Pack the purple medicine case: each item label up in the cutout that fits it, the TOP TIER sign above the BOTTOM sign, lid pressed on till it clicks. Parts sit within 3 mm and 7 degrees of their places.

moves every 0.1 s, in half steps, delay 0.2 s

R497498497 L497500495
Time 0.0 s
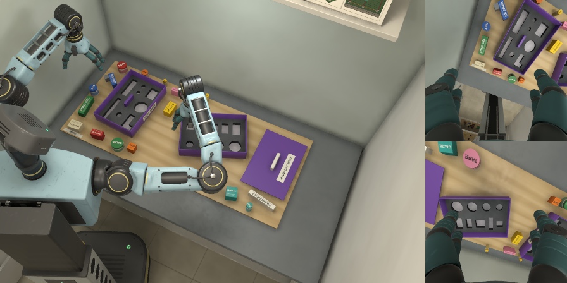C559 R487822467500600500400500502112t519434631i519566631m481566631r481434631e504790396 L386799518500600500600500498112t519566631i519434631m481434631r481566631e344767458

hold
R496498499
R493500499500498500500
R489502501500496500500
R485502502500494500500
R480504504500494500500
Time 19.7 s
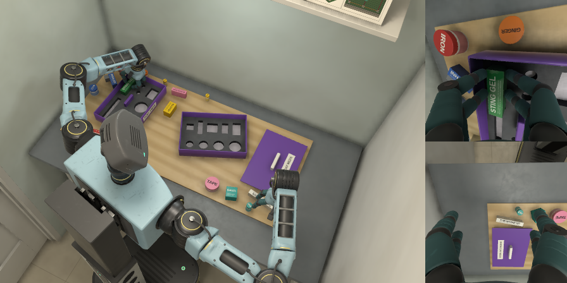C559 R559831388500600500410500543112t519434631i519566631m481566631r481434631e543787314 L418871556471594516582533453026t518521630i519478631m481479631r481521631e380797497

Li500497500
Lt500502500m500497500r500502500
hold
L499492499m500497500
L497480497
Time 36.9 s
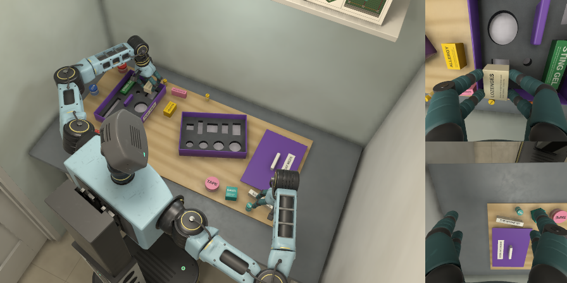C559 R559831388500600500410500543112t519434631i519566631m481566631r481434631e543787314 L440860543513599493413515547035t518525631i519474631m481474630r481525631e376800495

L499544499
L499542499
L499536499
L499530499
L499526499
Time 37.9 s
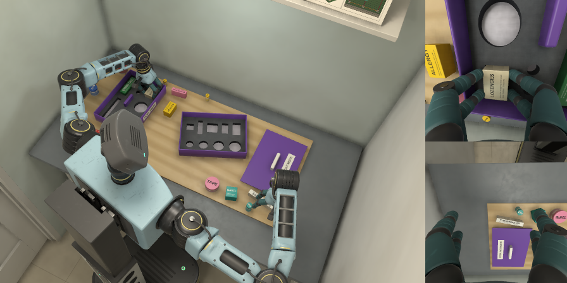C559 R559831388500600500410500543112t519434631i519566631m481566631r481434631e543787314 L440872543513599493413515547035t518525631i519474631m481474630r481525631e378804495

Lt500495499i500509498m500508498r500491498
Lt500498499i500503499m500503499r500497499
Lt500501500i500499500m500499500r500501500
Lt500503500i500497500m500497500r500503500
Lt500504500i500496500m500496500r500504500
hold
Lt500503500i500498500m500498500r500503500
hold
L499498499
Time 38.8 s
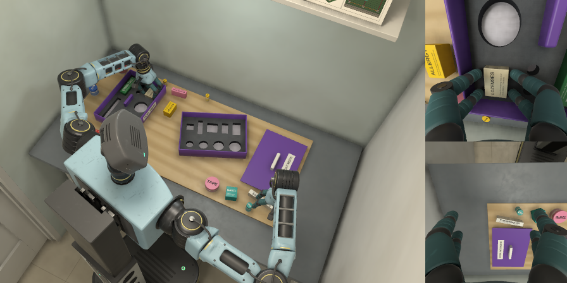C559 R559831388500600500410500543112t519434631i519566631m481566631r481434631e543787314 L440872543513599493413515547042t518529631i519471631m481471630r481529631e378804495

L499488499
L496474499
L482456502
L464444508500500503500
L434440517502500504500m500499500r500501500
L409444524503498505500m500500501r500499500
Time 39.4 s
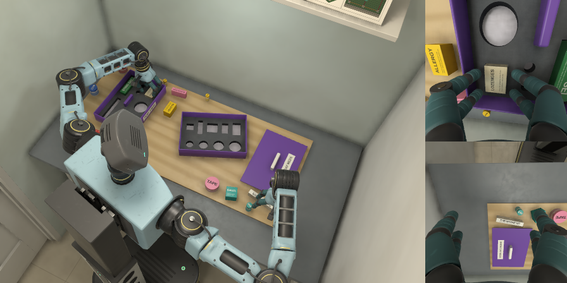C559 R559831388500600500410500543112t519434631i519566631m481566631r481434631e543787314 L438868543513599493413515547045t518531631i519470631m481470630r481531631e377803495

L393456528502498507500t500497500i500506500m500506500r500494500
L391470529502498507500t500500501i500500501m500500501r500500501
L411486522503498505500t500497500i500505500m500505499r500495499
L437498516t500500501i500499500m500499500r500501500
L464504508i500499500
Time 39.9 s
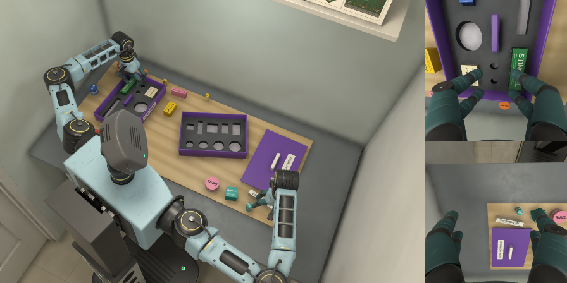C559 R559831388500600500410500543112t519434631i519566631m481566631r481434631e543787314 L423859548510599494412511547041t518529631i519472631m481472631r481528631e368798492

L480502504500500503500
hold
hold
L500500497t500500499
hold
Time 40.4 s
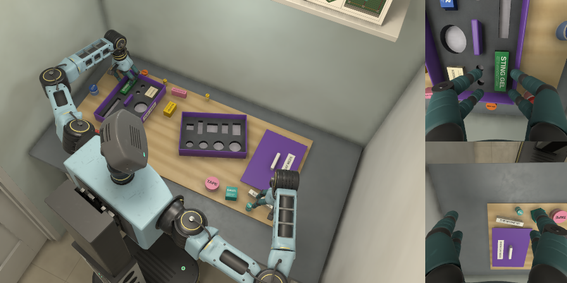C559 R559831388500600500410500543112t519434631i519566631m481566631r481434631e543787314 L415859550508600495412509546042t518529632i519471631m481472631r481528631e365797491

hold
hold
hold
L501500499
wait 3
B500500499
B499502491
B498506475
B496510458
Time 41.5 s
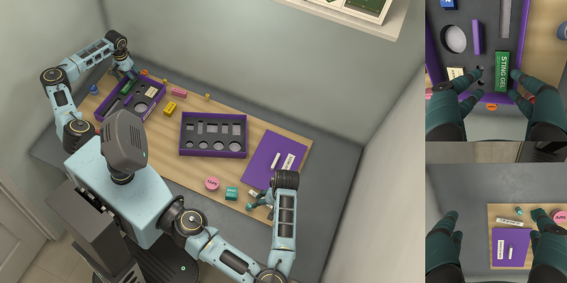C559 R559831388500600500410500543112t519434631i519566631m481566631r481434631e543787314 L415860550508600495412509546042t518529631i519471631m481472631r481528631e366797491

B495512444
B495514435
B495516431
B495515433
B495513441
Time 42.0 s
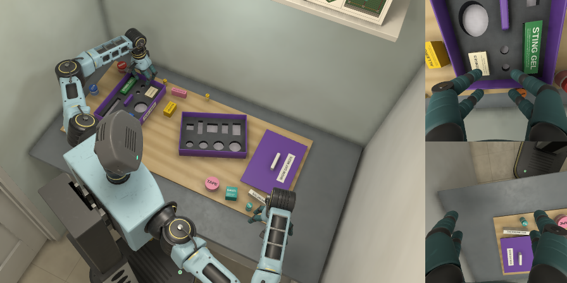C559 R554831372500600500416500555112t519434631i519566631m481566631r481434631e526787299 L434860552507600494419509558042t518529631i519471631m481472631r481528631e379797502

B496510453
B497507469
hold
hold
hold
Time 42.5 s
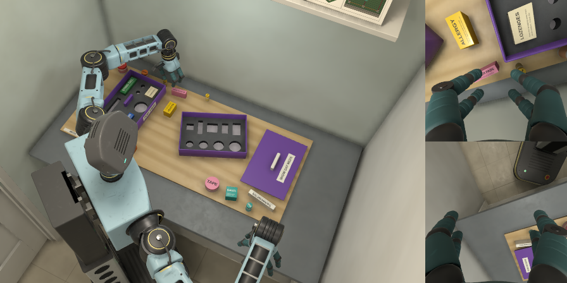C559 R543831349500600500430500572112t519434631i519566631m481566631r481434631e502787285 L465860550505600493434509574042t518529631i519471631m481472631r481528631e398797512

hold
hold
hold
L492490503
L484482509
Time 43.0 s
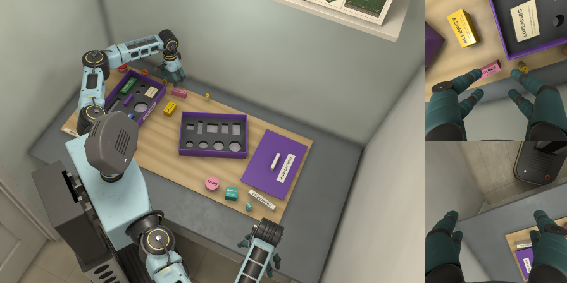C559 R543831348500600500431500572112t519434631i519566631m481566631r481434631e502787284 L465860550505600493434509574042t518529631i519471631m481472631r481528631e398797512

L462478528503498503500
L437482543504498504500
L416492559507498504500
L402504568507498504500
L397518574507496504500
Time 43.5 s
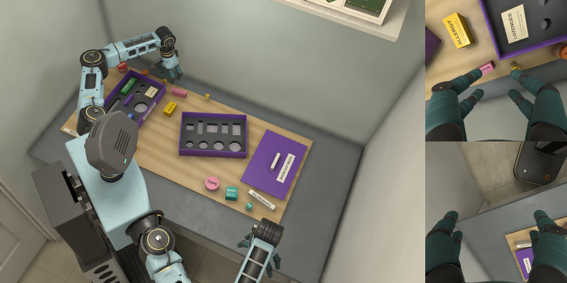C559 R543831348500600500431500572112t519434631i519566631m481566631r481434631e502787284 L461857554505600494433508574042t518529631i519471631m481472631r481528631e396796512

L397528574506496505500
L403536569506496505500
L414544560506498505500
L439544542
L462540525
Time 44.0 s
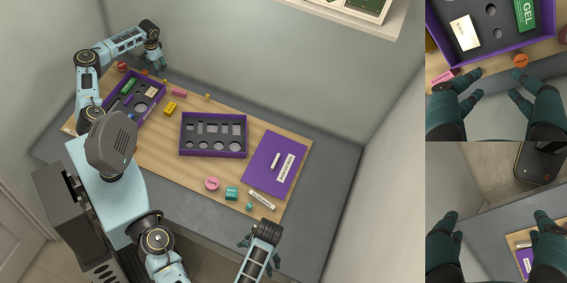C559 R543831348500600500431500572112t519434631i519566631m481566631r481434631e502787284 L442860568502600498432503573042t518529631i519471631m481472631r481529631e391795511

L482526511503500503500
hold
L496504499
hold
hold
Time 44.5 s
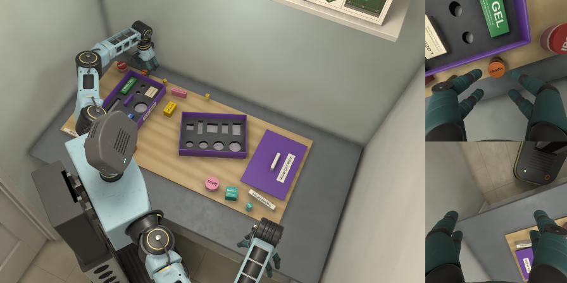C559 R543831349500600500431500572112t519434631i519566631m481566631r481434631e502787284 L434867574500600499431501573042t518529631i519471631m481472631r481529631e392797511

hold
L500506497
L500516497
L500524497
L500526497
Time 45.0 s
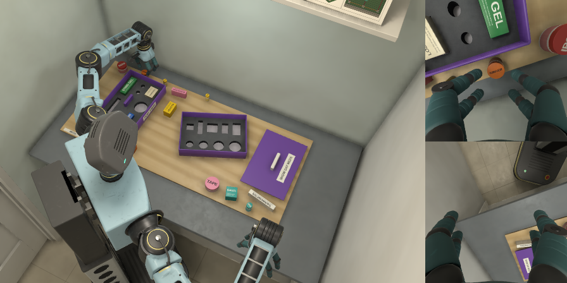C559 R543831348500600500431500572112t519434631i519566631m481566631r481434631e502787284 L434868574500600500431500573042t518529631i519471631m481472631r481529631e392797511

L500522497
L500516497
L499510499
hold
hold
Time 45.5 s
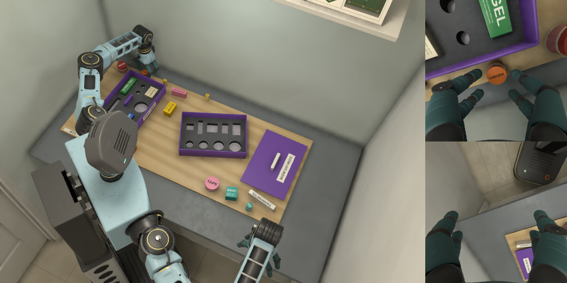C559 R543831349500600500431500572112t519434631i519566631m481566631r481434631e502787284 L434872573500600500431500573042t518529631i519471631m481472631r481529631e393799511

Lt500495500i500505500m500505500r500495500
Lt500490500
Lt500496500
Lt500496500i500505500m500505500r500495500
Lt500497500i500505500m500504500r500495500
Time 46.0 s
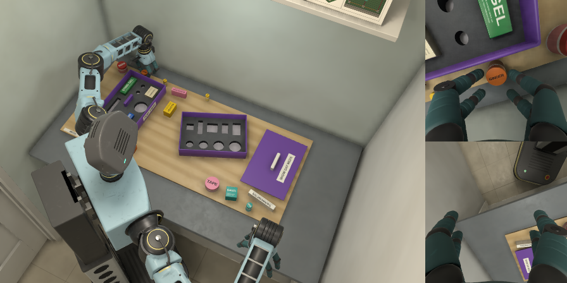C559 R543831348500600500431500572112t519434631i519566631m481566631r481434631e502787284 L434873574500600500431500573035t518525631i519474631m481474631r481526631e393799511

Lt500499500i500501500m500501500r500499500
Lt500496499i500506498m500505498r500495498
Lt500494498i500511497m500510497r500491497
L500496497t500496499i500507498m500506499r500495499
L500482497t500496499i500507498r500496499
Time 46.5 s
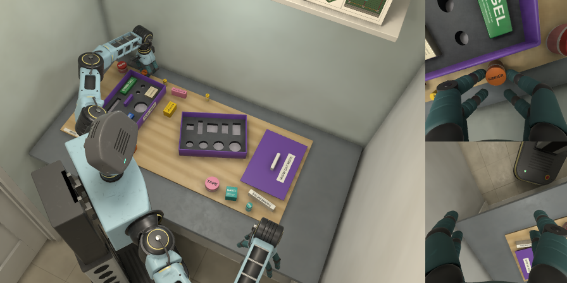C559 R543831348500600500431500572112t519434631i519566631m481566631r481434631e502787284 L434873574500600500431500573027t518521631i519478631m481480630r481520630e393799511

L500464497t500495499m500501500
L500432497
L504406493i500507498r500499500
L513392474500502500500
L528392450500504500500t500494498i500509497m500502499r500498499
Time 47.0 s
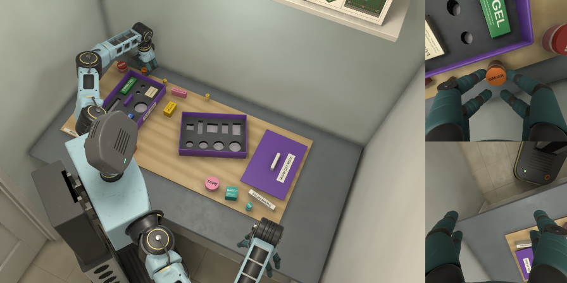C559 R543831349500600500431500572112t519434631i519566631m481566631r481434631e502787284 L434867573500600500431500573026t518521631i519479631m481486629r481514629e392797511

L544408421500506500500t500493498i500510497m500504499r500497499
L558424399499508499500t500492498i500512497m500505499r500496499
L565446381499510499500m500504499r500496499
L572460374499512499500i500513496
L573472370499512499500t500493498i500512497r500499500
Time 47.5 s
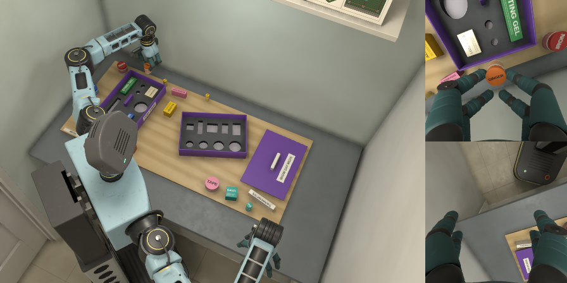C559 R543831348500600500431500572112t519434631i519566631m481566631r481434631e502787284 L441849562500600501434500575025t518520630i519479631m481489628r481511628e385792510

L574480368497512500500t500495498i500510497m500498500r500502500
L576488367497512500500t500496499i500508498m500496501r500504501
L577494365497512500500t500497499i500506498m500495501r500505501
L577500365499510499500t500495499i500508498m500498501r500502501
L576504364499510499500t500493498i500512496m500503499r500497499e546512514
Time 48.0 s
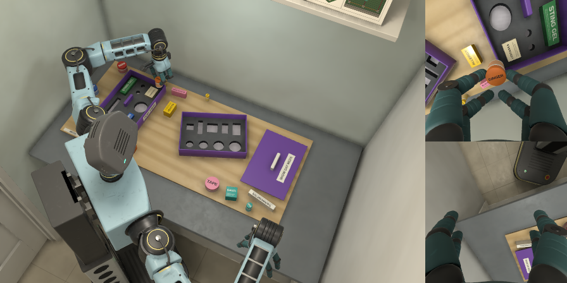C559 R543831348500600500431500572112t519434631i519566631m481566631r481434631e502787285 L455844537500600501440499580025t518520631i519479631m481488628r481512628e383791509

L576508367499510499500t500492498i500513496r500495499
L576512367497512500500t500491497i500514495m500505498r500494498
L576516367497512500500i500514496
L574520368497512500500t500492498i500513496m500501500r500499500
L573526370499512499500t500493498i500511497m500498501r500502501
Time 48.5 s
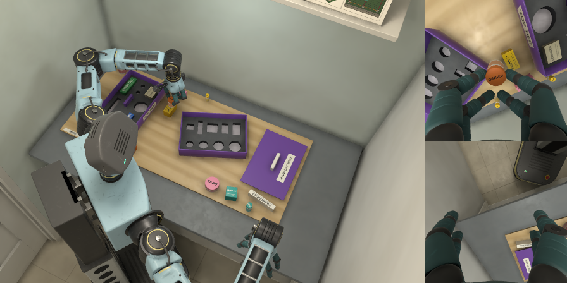C559 R543831348500600500431500572112t519434631i519566631m481566631r481434631e502787284 L470845512500600501445499584025t518520630i519479631m481491627r481509627e392793512

L572534371499512499500t500494499i500510498m500497502r500504502
L564542383499510499500t500495499i500508498m500496502r500505502
L555548399499508499500t500496499i500507498m500496501
L537550431t500497499i500506498m500495501r500505501
L519546461i500505498m500495501r500505501
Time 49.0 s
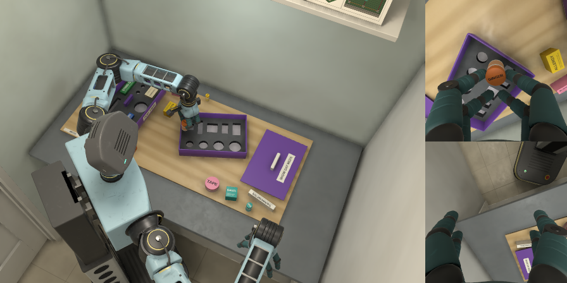C559 R543831348500600500431500572112t519434631i519566631m481566631r481434631e502787284 L485851488500600501452499588025t518520631i519479631m481489629r481512629e411800512

L507532483i500505499
L500518494t500495499i500509498m500502500r500498500
Lt500492498i500514496m500508498r500492498
Lt500491497i500515495m500509497r500491497
Li500514496m500506498r500494498
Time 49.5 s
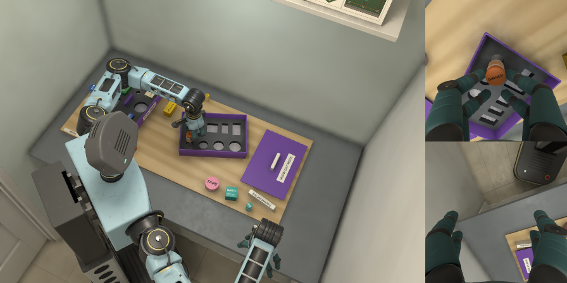C559 R543831348500600500431500572112t519434631i519566631m481566631r481434631e502787284 L488859481500600500453500588025t518520631i519479631m481485629r481515629e418805511

Lt500493498i500510497m500499500r500501500
Lt500495499i500508498m500495502r500505502
Lt500497499i500506498m500493502r500506502
Lt500497500i500505499m500494502r500506502
L497498503t500497500i500504499m500495502r500505502
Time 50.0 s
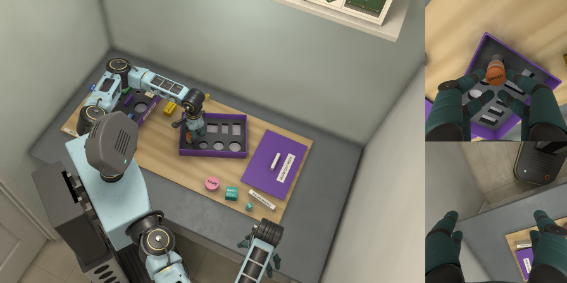C559 R543831348500600500431500572112t519434631i519566631m481566631r481434631e502787284 L488859481500600500453500588025t518520631i519479631m481489628r481511628e418805510

Li500506499m500498501r500502501
Lr500501500
Li500505499m500499500r500501500
Lt500497499i500504499r500502500
Lt500498499m500498500
Li500503499
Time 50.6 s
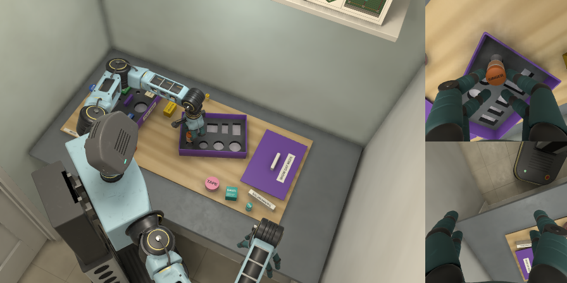C559 R543831348500600500431500572112t519434631i519566631m481566631r481434631e502787284 L488859481500600500453500588026t518520632i519478632m481484630r481516630e418805511

L496506499r500502500
L496518499503502500500t500496499i500506498m500501500r500499500
L493534499t500493498i500511497m500506498r500494498
L494544500t500492497i500513496m500509497r500491497
L497546500t500492498m500507498
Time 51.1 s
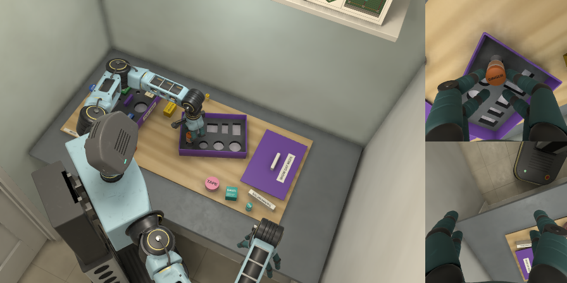C559 R543831348500600500431500572112t519434631i519566631m481566631r481434631e502787284 L488860481500600500453500588026t518521631i519478631m481482630r481518630e417805511

L497540500t500494498i500510497m500502499r500497499
L497532500t500496499i500508498m500498501r500502501
L497528500i500507498m500496502r500505502
L497526500t500497500i500505499m500495502r500505502
L497524500t500498500m500495502r500505502e504502498
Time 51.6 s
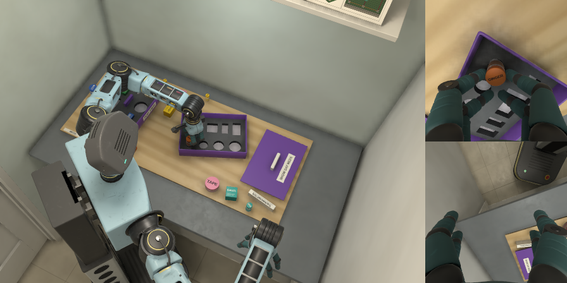C559 R543831348500600500431500572112t519434631i519566631m481566631r481434631e502787284 L488868481500600501454499589025t518520631i519479631m481488628r481511628e417808510

L499518499i500504499m500496501
Lr500503501
Li500503499m500498500
Lt500498499r500502500
hold
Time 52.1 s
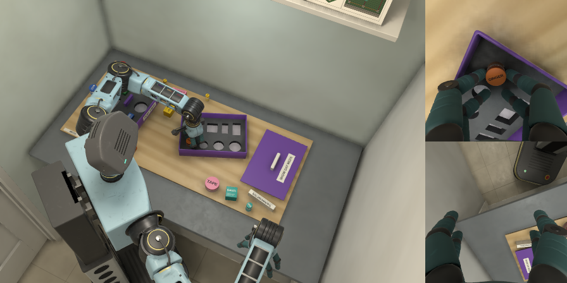C559 R543831348500600500431500572112t519434631i519566631m481566631r481434631e502787284 L488872481500600501454499589026t518521631i519478631m481483630r481517631e418808510

Lm500499500
Lt500496499i500507498m500503499r500497499
Lt500498500i500504500m500502500r500498500
Lt500500501i500499500m500500501r500500501
Lt500502500i500497500m500496500r500504500
Lt500504500i500495500m500494500r500506500
Lt500506499i500495500m500492500r500508500
Lt500504500i500497500
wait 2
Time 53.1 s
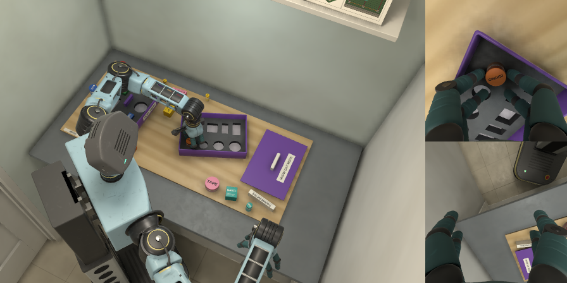C559 R543831348500600500431500572112t519434631i519566631m481566631r481434631e502787284 L488872481500600501454499589034t518525631i519474631m481478631r481522631e418808510

L497492500m500498501
L497478500
L500460508500510500500m500499500r500501500
L503442521500524500500
L509436541500546500500
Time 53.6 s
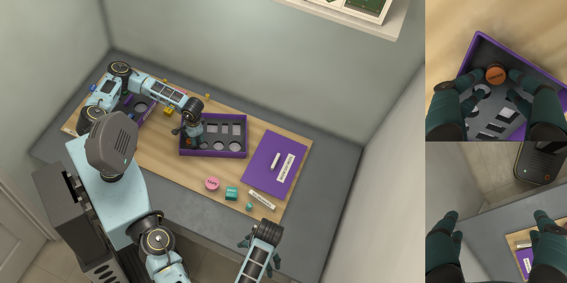C559 R543831348500600500431500572112t519434631i519566631m481566631r481434631e502787284 L488870481500600501454499589037t518527631i519473631m481474631r481525631e417808510

L515440561500568500500
L519454578499586501500t500497499i500503499m500503500r500498500
L521468588500596500500t500494499i500509498m500508499r500493499
L522478589500602500500t500498500i500503500m500502500r500499500
L521488591500604500500t500496499i500507499m500506499r500494499
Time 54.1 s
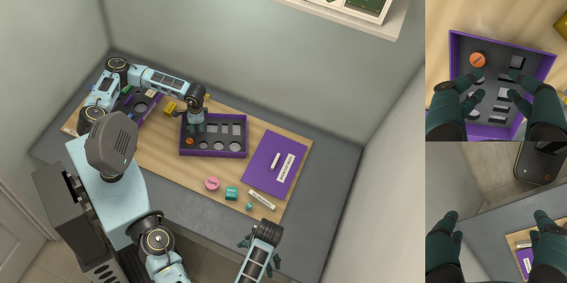C559 R543831348500600500431500572112t519434631i519566631m481566631r481434631e502787284 L491860491500600501490499599035t518525631i519474631m481475631r481525631e417803511

L522494592500604500500t500499500i500501500m500502500r500498500
L522500592500604500500t500500501i500499500m500499500r500500501
L522506592501604499500t500501501m500498501
L522510592501604499500i500498501
L524514591501604499500
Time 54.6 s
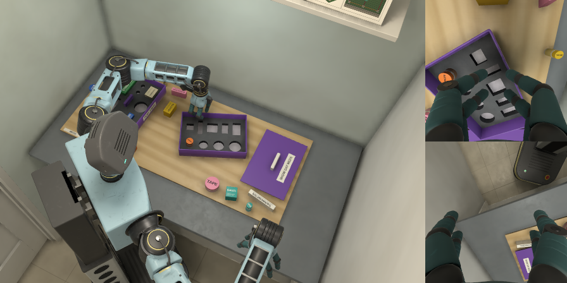C559 R543831348500600500431500572112t519434631i519566631m481566631r481434631e502787284 L495858508500600499556501583027t518522631i519479630m481479630r481521631e418801511

L522520592503604500500
L522526589503600500500
L521532585503596500500
L515534570501580499500
L510536549503556497500
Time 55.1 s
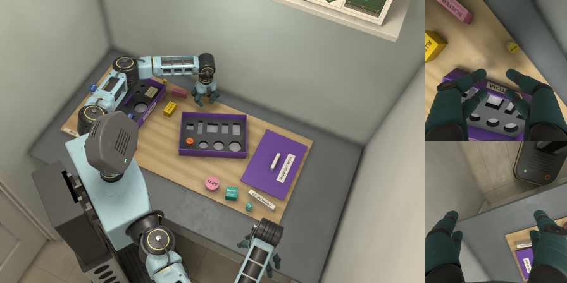C559 R543831348500600500431500572112t519434631i519566631m481566631r481434631e502787284 L500861524499600499594501535029t518523631i519477631m481478631r481523631e425801510

L503530527504534498500
L501520511
hold
hold
hold
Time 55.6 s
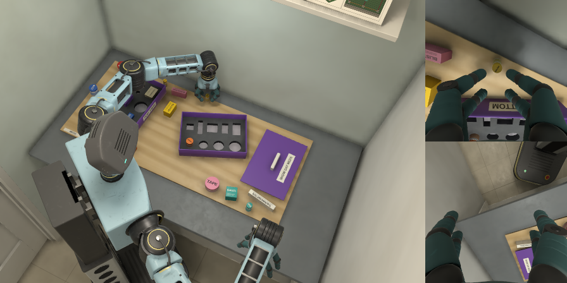C559 R543831348500600500431500572112t519434631i519566631m481566631r481434631e502787284 L502867534500600500600500497029t518523631i519477631m481478631r481523631e431803507

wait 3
L499508499499500499500
L500514500
L500522500
L500524500499500499500
L499522499
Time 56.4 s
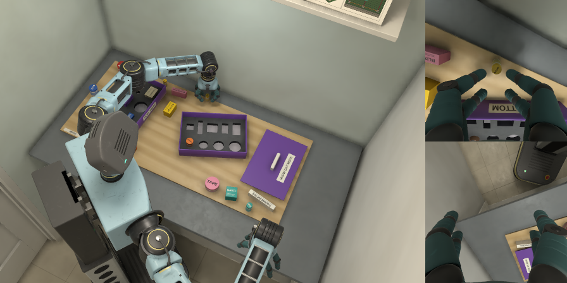C559 R543831348500600500431500572112t519434631i519566631m481566631r481434631e502787284 L502869534500600500600500497029t518523631i519477631m481478631r481523631e431803507

L497516500
hold
hold
hold
Lt500494500i500505500m500506500r500494500
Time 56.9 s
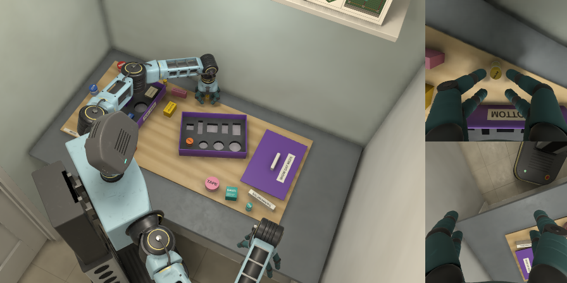C559 R543831348500600500431500572112t519434631i519566631m481566631r481434631e502787284 L503873534500600500600500497029t518523631i519477631m481478631r481523631e432805506

hold
Lt500494500i500506500r500494500
Lt500495500i500506500m500506500r500494500
Lt500498499i500502499m500502499r500498499
Lt500495498i500506498m500507498r500493498
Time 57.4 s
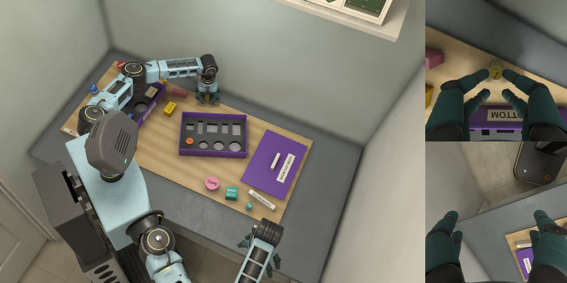C559 R543831348500600500431500572112t519434631i519566631m481566631r481434631e502787284 L503873534500600500600500497018t518516631i519482631m481483631r481517631e432805506

Lt500492497i500511496m500511496r500489496
Lt500491497i500514495m500513495r500487495
Lm500509496r500491496
L496484499
L486468501m500505498
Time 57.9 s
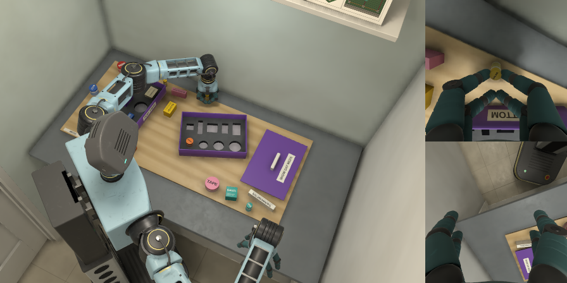C559 R543831348500600500431500572112t519434631i519566631m481566631r481434631e502787284 L503873534500600500600500497012t518513630i519485631m481494628r481506628e432805506

L459448507500502500500
L427434513500506500500
L395432519500508500500
L374436522500510500500
L360444525499510501500
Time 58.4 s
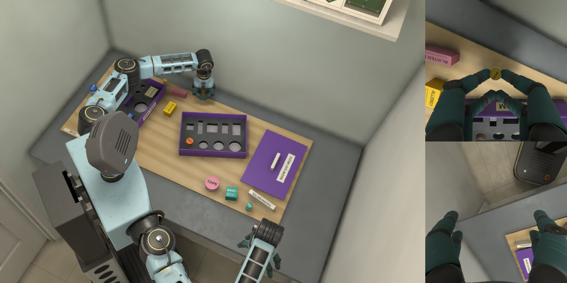C559 R543831348500600500431500572112t519434631i519566631m481566631r481434631e502787284 L496865536501600500600499496012t518513630i519485631m481494628r481506628e426802509

L354450526499512501500
L351456526499512501500
L350462527499512501500
L350466527499512501500
L347472527499512501500
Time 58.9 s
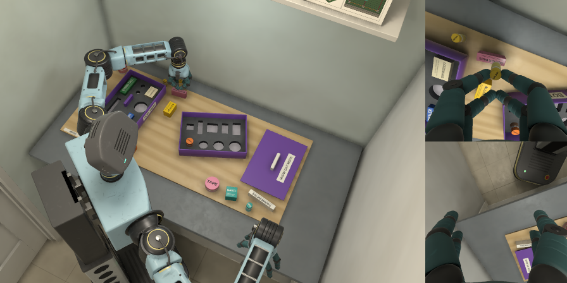C559 R543831348500600500431500572112t519434631i519566631m481566631r481434631e502787284 L473856540501600500599499489012t518513630i519485631m481494628r481506628e401796513

L346482526499512501500
L349490526499512501500
L364504524499510501500
L384520520499508501500
L420532515
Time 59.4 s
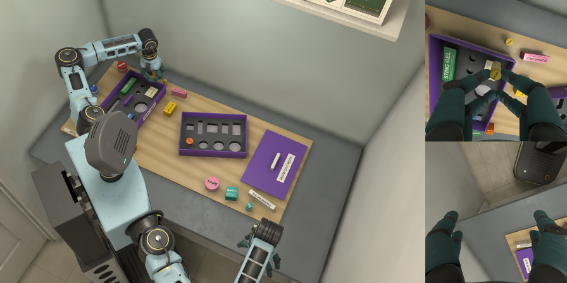C559 R543831348500600500431500572112t519434631i519566631m481566631r481434631e502787284 L441851546501600500598499481012t518513630i519485631m481494628r481506628e377789507

L454536507
L479528503501502501500
hold
hold
hold
